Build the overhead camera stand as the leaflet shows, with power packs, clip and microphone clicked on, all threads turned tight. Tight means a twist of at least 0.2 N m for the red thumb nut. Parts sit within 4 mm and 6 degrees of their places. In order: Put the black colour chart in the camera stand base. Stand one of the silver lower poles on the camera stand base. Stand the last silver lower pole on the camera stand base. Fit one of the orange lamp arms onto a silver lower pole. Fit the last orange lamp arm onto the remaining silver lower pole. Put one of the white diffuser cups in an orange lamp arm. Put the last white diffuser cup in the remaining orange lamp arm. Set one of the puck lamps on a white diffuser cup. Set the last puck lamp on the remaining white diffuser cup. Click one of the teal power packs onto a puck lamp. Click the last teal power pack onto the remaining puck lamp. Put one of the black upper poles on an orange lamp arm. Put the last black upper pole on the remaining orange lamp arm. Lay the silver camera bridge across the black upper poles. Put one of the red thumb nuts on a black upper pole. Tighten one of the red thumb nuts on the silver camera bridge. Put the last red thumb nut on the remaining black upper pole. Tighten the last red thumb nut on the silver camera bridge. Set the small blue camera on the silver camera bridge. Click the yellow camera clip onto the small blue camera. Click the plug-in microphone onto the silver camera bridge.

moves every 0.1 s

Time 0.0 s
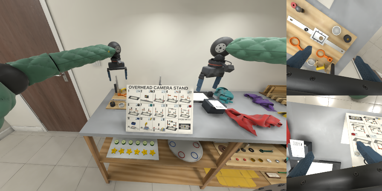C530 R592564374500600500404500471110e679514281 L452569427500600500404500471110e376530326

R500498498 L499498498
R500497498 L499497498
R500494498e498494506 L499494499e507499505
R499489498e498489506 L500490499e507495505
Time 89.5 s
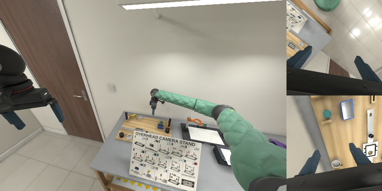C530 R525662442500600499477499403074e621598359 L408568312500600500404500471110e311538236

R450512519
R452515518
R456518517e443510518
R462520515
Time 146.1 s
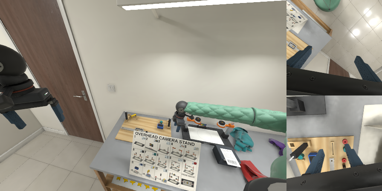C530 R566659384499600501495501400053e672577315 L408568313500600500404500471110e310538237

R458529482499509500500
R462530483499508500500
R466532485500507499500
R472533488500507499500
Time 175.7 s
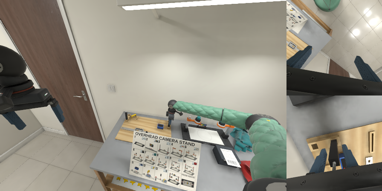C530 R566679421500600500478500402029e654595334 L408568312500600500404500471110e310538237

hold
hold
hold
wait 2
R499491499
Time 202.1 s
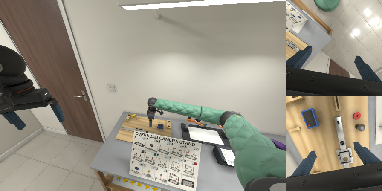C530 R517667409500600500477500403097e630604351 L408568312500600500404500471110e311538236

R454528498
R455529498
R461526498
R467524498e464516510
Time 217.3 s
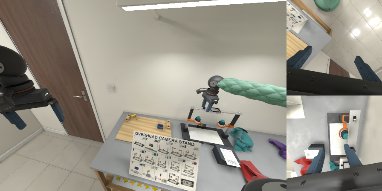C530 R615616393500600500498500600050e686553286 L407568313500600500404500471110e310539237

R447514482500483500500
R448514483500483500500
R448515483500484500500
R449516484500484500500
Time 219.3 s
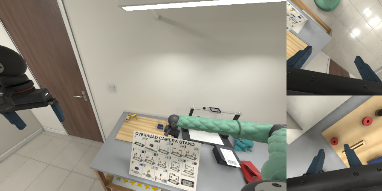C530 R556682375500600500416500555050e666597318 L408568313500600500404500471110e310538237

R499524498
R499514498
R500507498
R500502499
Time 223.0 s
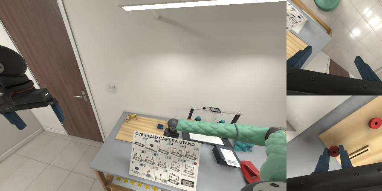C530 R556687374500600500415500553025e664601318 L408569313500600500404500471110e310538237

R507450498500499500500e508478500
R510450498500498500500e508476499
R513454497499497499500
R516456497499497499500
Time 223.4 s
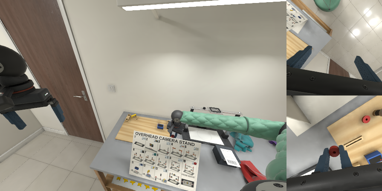C530 R561668374501600500413500550025e670590315 L408568313500600500404500471110e310538237

R520459497500497500500
R524461496500497500500
R528464495500497500500
R532466495500497500500
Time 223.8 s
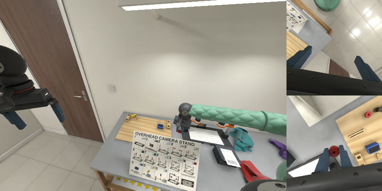C530 R572652373500600500411500546025e676578308 L408568313500600500404500471110e310538237

R537469494500497500500
R541472493499497499500
R543476493499497499500
R545479493500497499500
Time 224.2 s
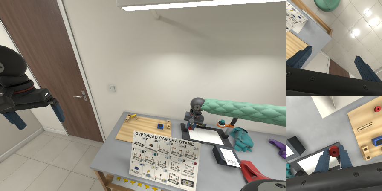C530 R589641371501600500409501542025e684562294 L408568313500600500404500471110e310538237

R550481493500497500500
R552483493500496500500
R554482495500496499500e506470467
R553482498500496499500e505476469
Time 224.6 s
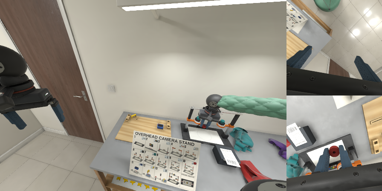C530 R611634369502600500407501537025e688544277 L408568313500600500404500471110e310539238

R553482502500496499500
R554483505500496499500
R552483508500497499500
R553482512500497500500
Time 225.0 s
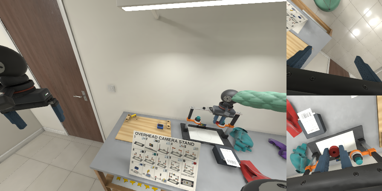C530 R634628372502600500405502532025e689535266 L407568313500600500404500471110e310539238

R552482515500496500500
R551482517500496499500
R550483519500496499500e501506503
R549484519500497499500e501509506
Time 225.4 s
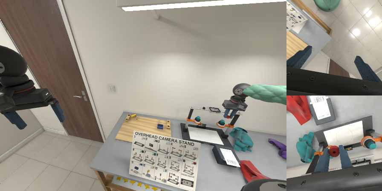C530 R656621380502600499404502526025e689533262 L407569313500600500404500471110e309539238

R551483520500497499500e501510508
R550484520500497499500
R545487518500497499500
R541489515
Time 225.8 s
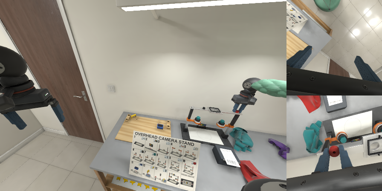C530 R676616389502600499403502522025e689535265 L407569313500600500404500471110e309539237

R533493512
R525496509
R514501505
R506503501
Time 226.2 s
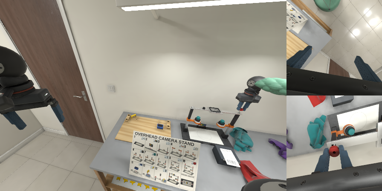C530 R685616392502600499403503522025e688537267 L407569313500600500404500471110e309539237

R501503499
hold
hold
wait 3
R498497498
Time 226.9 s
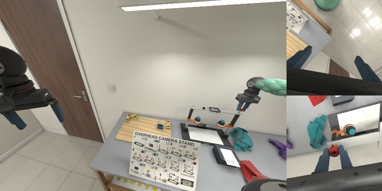C530 R686617392503600499403503522025e689537268 L407569313500600500404500471110e309539237

hold
hold
hold
R499498498500488500500
R500498499500468500500
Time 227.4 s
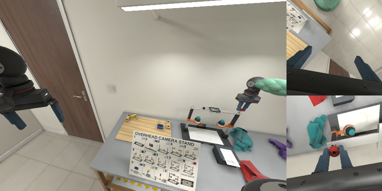C530 R685617392503600499401503516025e689537268 L407569313500600500404500471110e309539237

R500499499499453500500
R499499498498449500500
R499499498498448501500
R499498498499447501500e500508506
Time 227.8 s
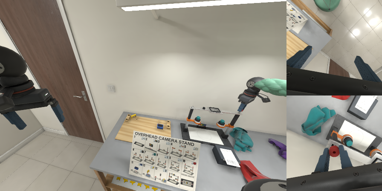C530 R685617392503600499411502455025e689538268 L407569313500600500404500471110e309539237

R499498498499448500500
R499499498499448500500
R499498499499448500500
R499499499499447501500
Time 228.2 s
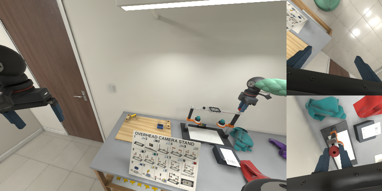C530 R685617392502600499476500403025e689538268 L407568313500600500404500471110e309539237

R499499499499448500500
R500499498499447500500
R499498498499447500500e501510505
R499498498499448501500
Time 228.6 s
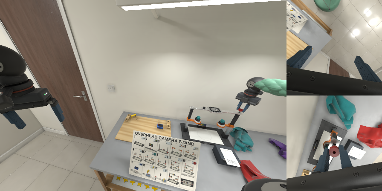C530 R685617392503600499550498414025e689539267 L407568313500600500404500471110e309539237

R499499499499460501500
R500501498499479500500
R499501499500494500500
R499501498
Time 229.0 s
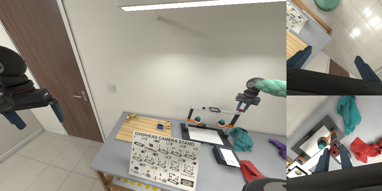C530 R685618392502600499578498438025e689540268 L407568313500600500404500471110e309539237

R499501498
R499501498
R499502499
R499502499
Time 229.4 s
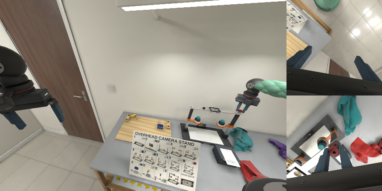C530 R685620392502600499578498438025e689540268 L407568313500600500404500471110e309539237

R499502499
R499501498
R499500498
hold
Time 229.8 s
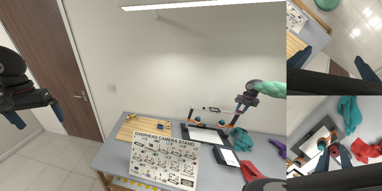C530 R685621392502600499578498438025e689540268 L407568313500600500404500471110e309539237

hold
R499498498501522500500
R499498499501545500500
R499498499501557500500
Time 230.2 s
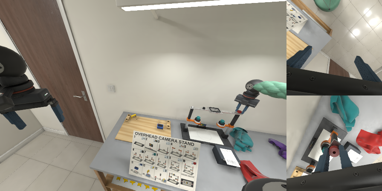C530 R685621392502600499547498412025e689540268 L407568313500600500404500471110e309539237

R499498499501556499500
R500498498501557499500
R500498498501556500500
R499498498501556500500e500506505
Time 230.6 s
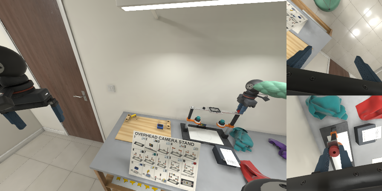C530 R685621392502600499466500406025e689539268 L407569313500600500404500471110e309539237

R499498498501555499500
R499498499501556499500
R499498498501556499500
R499498498501557499500
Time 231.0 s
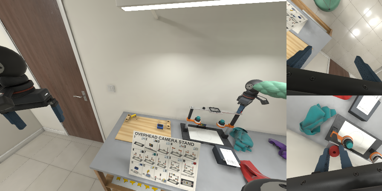C530 R685621392502600499408502461025e689539268 L407569313500600500404500471110e309539237

R499498498501557500500
R500498498501556500500
R500498498501556500500e500506506
R499498498501556500500
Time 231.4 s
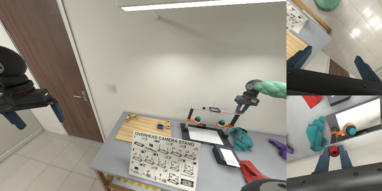C530 R685621392502600499409502541025e689538268 L407569313500600500404500471110e309539237

R499498498501557499500
R499499498500556499500
R499499498501556500500
R499499498501557500500
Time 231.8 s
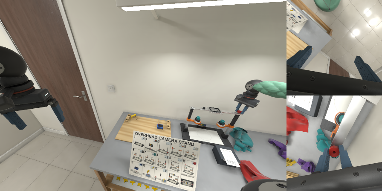C530 R685621392502600499469501595025e688537269 L407569313500600500404500471110e309539237

R499498498501556500500
R499498499501555500500e500506506
R499499499501556500500
R499499498501557499500
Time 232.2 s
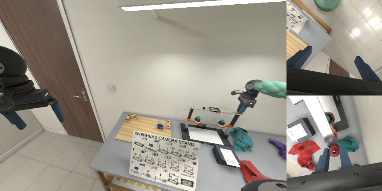C530 R685621392502600499548500588025e688537269 L407569313500600500404500471110e309539237

R499499498501557499500
R499499498501557500500
R499499498501553500500
R499498498500533500500
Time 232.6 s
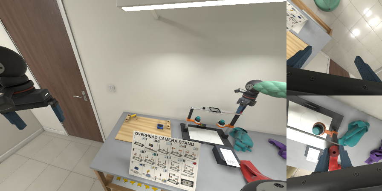C530 R685621392502600499596498529025e688535269 L407569313500600500404500471110e309539237

hold
hold
hold
R499499498500501500511
hold
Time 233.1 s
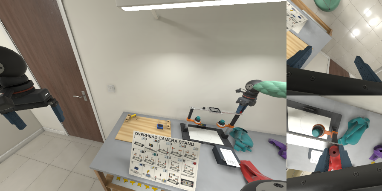C530 R685621392502600499597498525025e688535269 L407569313500600500404500471110e309539237

R499498499500500500500
hold
R500498499
hold
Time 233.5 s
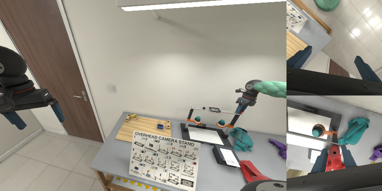C530 R685622392502600499597498525036e688535269 L407569313500600500404500471110e309539237

R499498498500488500500e501510504
R499498498499468500500
R499498498499453500500
R499498498499448501500
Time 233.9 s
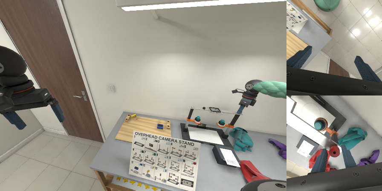C530 R685621392502600499574499568036e688536269 L407568313500600500404500471110e309539237

R499498498499447501500
R499498499499446501500
R500498499499446500500
R500498498499446500500
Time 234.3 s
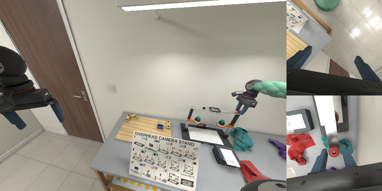C530 R685621392502600499504501600036e688537269 L407568313500600500404500471110e309539237

R499498498499447500500
R499498498499447501500
R499498498499446501500e501511505
R499497499499446500500
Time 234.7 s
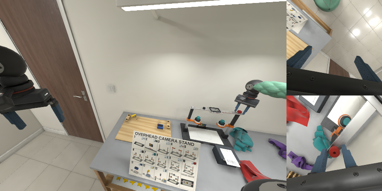C530 R685621392502600499433502574036e688538269 L407569313500600500404500471110e309539237

R499497499499448500500
R499498498499447500500
R499499498499447501500
R500498499499447501500
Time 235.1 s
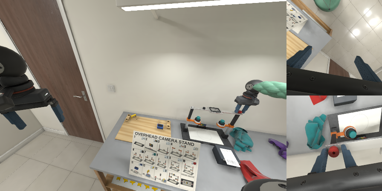C530 R685621392502600499401502515036e689538268 L407569313500600500404500471110e309539237

R500498499499447500500
R499498499499447500500
R499498498499447500500
R499498498499448500500
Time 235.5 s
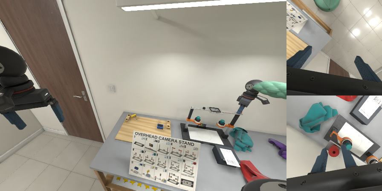C530 R685621392502600499425501434036e689538269 L407569313500600500404500471110e309539237

R499498498499446500500e500508506
R499498499499447501500
R499498499499447501500
R500497499499446500500
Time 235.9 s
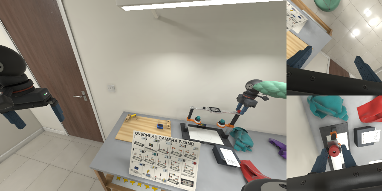C530 R685621392502600499493499400036e689539268 L407568313500600500404500471110e309539237

R499498498499446500500
R499498498499447501500
R499498498499447501500e501509503
R499498499499447500500
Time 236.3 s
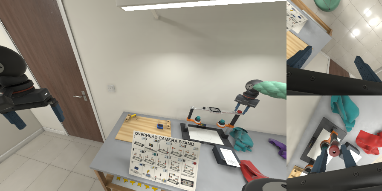C530 R685621392502600499565498424036e689540268 L407569313500600500404500471110e309539237

R499498499500458500500
R500499498500479500500
hold
R499498498
R499498498500501500464
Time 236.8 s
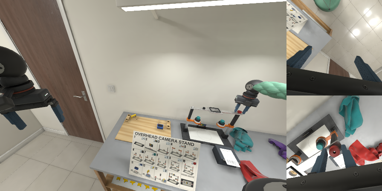C530 R685622392502600499584498445036e689541268 L407569313500600500404500471110e309539237

hold
hold
hold
hold
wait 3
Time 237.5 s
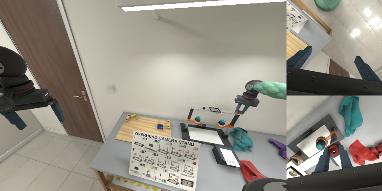C530 R685622392502600499583498445025e689541268 L407569313500600500404500471110e309539237

R499498499500522500500
R499498499501544500500
R499498498501554499500
R499498498501554499500
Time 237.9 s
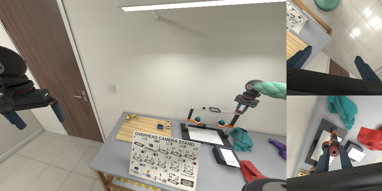C530 R685622392502600499547498412025e689540268 L407569313500600500404500471110e309539237

R499498499501556499500
R499498499501556500500
R499498498501555499500e500506504
R500498498501555499500
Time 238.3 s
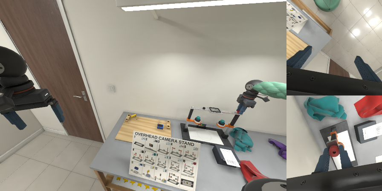C530 R685622392502600499468500405025e689540268 L407569313500600500404500471110e309539237

R500498498501554499500
R499498498501555499500
R499498498501554499500
R499498499501555500500
